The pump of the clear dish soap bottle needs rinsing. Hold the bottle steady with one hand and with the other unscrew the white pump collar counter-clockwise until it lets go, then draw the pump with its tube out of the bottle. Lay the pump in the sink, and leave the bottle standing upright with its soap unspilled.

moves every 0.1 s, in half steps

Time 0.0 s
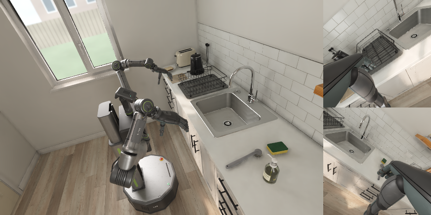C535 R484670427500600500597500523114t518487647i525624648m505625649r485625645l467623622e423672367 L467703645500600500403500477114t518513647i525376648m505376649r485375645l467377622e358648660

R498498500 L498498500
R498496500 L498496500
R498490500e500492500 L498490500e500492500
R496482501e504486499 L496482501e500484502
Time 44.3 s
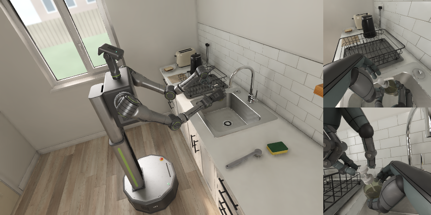C535 R585731594524556579588453506054t520513648i525585649m505584649r485577645l467581630e477721504 L571707596546589495519485403038t517474648i528417649m507419649r488452570l474453563e478700580

Rt500535493r500500499 L484470501526554498500t501503500r500501505l501501504
L494492499540580497500t501500500i500498500r500500503l500500503
Rr500499499 L498498500548594494500r500500502l500500502
Rr500497499 L498500500552600494500r500500502l500500502
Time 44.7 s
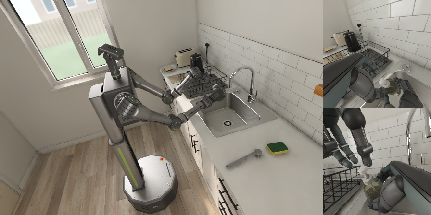C535 R585731594524556579588453506054t519513648i525585649m505585649r485577644l467581630e477721504 L570705596544590494473507404044t518475648i528414649m507414649r488452574l474453567e471709579

L496498503553604491500t500499500r500500502l501500502
L496498503555606491500r500500502l501500502
L496498503555606491500r500500503l500500502
L498498500553606491500l500500502
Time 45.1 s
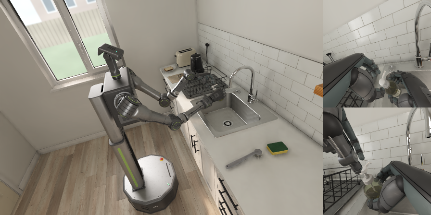C535 R585730594524556579588453506054t519513648i525585649m505585649r485577644l467581630e477721504 L570705597544590496425534444043t518475648i528414649m507414649r488452577l474453570e461720585

L498498500549604492500
L498498500547602492500
L498498500547600492500
L498496498547598492500
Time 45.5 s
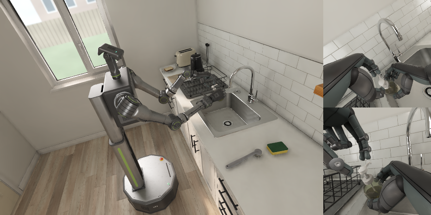C535 R585730594524556579588453506054t519513648i525585649m505585649r485577644l467581630e477721504 L570705597544590496411544507043t518475648i528414649m507414649r488452578l474453571e458722603

L498496498545598493500
Rt500535493m501488495 L498494498546598495500
L498496500546600495500
L498496500546600495500
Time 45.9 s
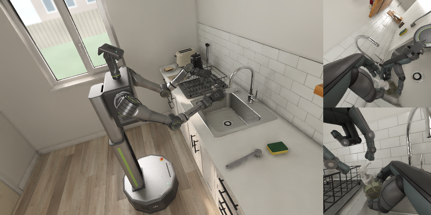C535 R585730594524556579588453506054t518513648i525585649m505585649r485577644l467581630e477721504 L570705597545589497429538559043t518475648i528414649m507414649r488452578l474453571e462714619

L498496498546600495500
L498496498548600494500
L497494496550600494500
L497494496550602496500
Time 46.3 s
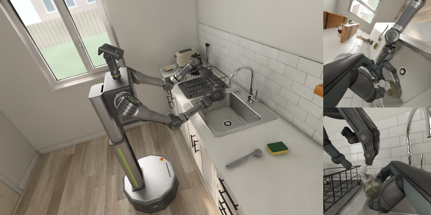C535 R585731594524556579588453506054t518513648i525585649m505585649r485577644l467581630e477721504 L571705597546589496477516596043t518475648i528414649m507414649r488452578l474453571e471700624

L497494496550602496500
L497494496550600496500
L497496494548596496500
L495496495544586497500
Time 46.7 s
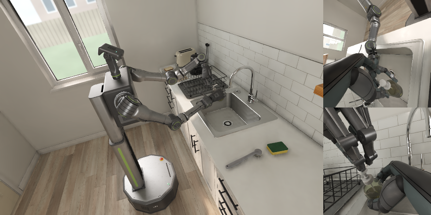C535 R585731594524556579588453506054t518513648i525585649m505585649r485577644l467581630e477721504 L571705597546589495542483589043t518475648i528414649m507414649r488452578l474453571e483683619

L495496495530558499500
L495496497516530501500
hold
hold
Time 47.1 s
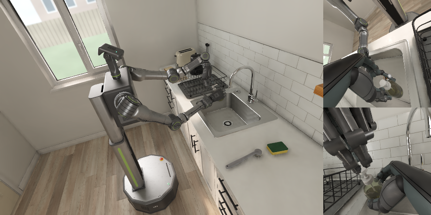C535 R585730594524556579588453506054t518513648i525585649m505585649r485577644l467581630e477721504 L571705596545589495558475577043t518475648i528414649m507414649r488452578l474453571e488676614

hold
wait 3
L498498498
hold
hold
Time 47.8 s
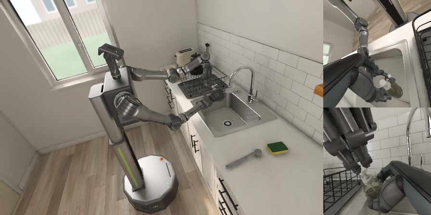C535 R585730594524556579588453506054t518513648i525585649m505585649r485577644l467581630e477721504 L571705596545589495558475577043t518475648i528414649m507414649r488452578l474453571e488676614

hold
L508520497
L517542495
L527562493
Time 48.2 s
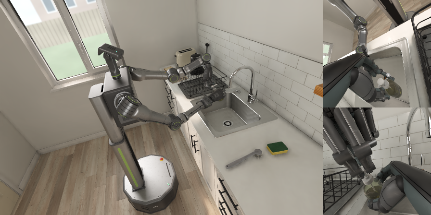C535 R585730594524556579588453506054t518513648i525585649m505585649r485577644l467581630e477721504 L573710596544589495558475577043t518475648i528414649m507414649r488452578l474453571e488675613

L527562493502498498500t500499500i500502500m500502500
L521548494t500496500i500505500m500505500
L512534496i500505500
L504516497t500496500i500506500m500505500
